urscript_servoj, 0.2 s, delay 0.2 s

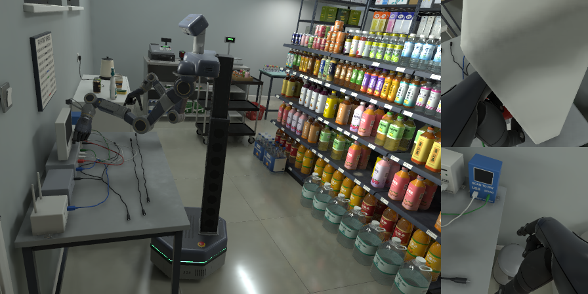R joints 20 17 13 113 31 -103 -12, 442 -271 157, 0 34 -94, 100 1 0, 72, tips 15 -12 123, 15 106 124, 6 44 74, -10 40 66, -21 40 59. L joints -4 46 -11 56 -34 -101 117, 622 256 103, 35 8 -93, 26 -97 2, 11, tips 15 -27 108, 18 -63 109, 6 -45 63, -11 -43 56, -22 -42 51. Torso joints 614. Base. Camera 8 1782 752, -8 -93 -37, -99 4 10
servoj([0.3416, 0.2988, 0.2246, 1.9706, 0.5428, -1.7897, -0.2140]) # right
rq_move(63) # right
set_thumb([0.015, -0.012, 0.123]) # right
set_index([0.015, 0.106, 0.124]) # right
set_middle([0.006, 0.044, 0.074]) # right
set_ring([-0.010, 0.040, 0.066]) # right
set_little([-0.021, 0.040, 0.059]) # right
servoj([-0.0775, 0.8085, -0.1898, 0.9836, -0.5890, -1.7616, 2.0488]) # left
rq_move(225) # left
set_thumb([0.015, -0.027, 0.108]) # left
set_index([0.018, -0.063, 0.109]) # left
set_middle([0.006, -0.045, 0.063]) # left
set_ring([-0.011, -0.043, 0.056]) # left
set_little([-0.022, -0.042, 0.051]) # left
set_torso([0.614])
set_base([0.000, 0.000, 0.0000])

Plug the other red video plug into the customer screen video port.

servoj([0.3419, 0.2981, 0.2247, 1.9720, 0.5432, -1.7904, -0.2139]) # right
rq_move(64) # right
set_thumb([0.015, -0.012, 0.124]) # right
set_index([0.015, 0.105, 0.124]) # right
set_little([-0.021, 0.039, 0.059]) # right
servoj([-0.0768, 0.8086, -0.1893, 0.9844, -0.5880, -1.7611, 2.0472]) # left
rq_move(211) # left
set_thumb([0.017, -0.025, 0.107]) # left
set_index([0.017, -0.070, 0.108]) # left
set_middle([0.006, -0.043, 0.073]) # left
set_ring([-0.010, -0.040, 0.063]) # left
set_little([-0.022, -0.041, 0.056]) # left
set_base([0.000, 0.000, -0.0003])
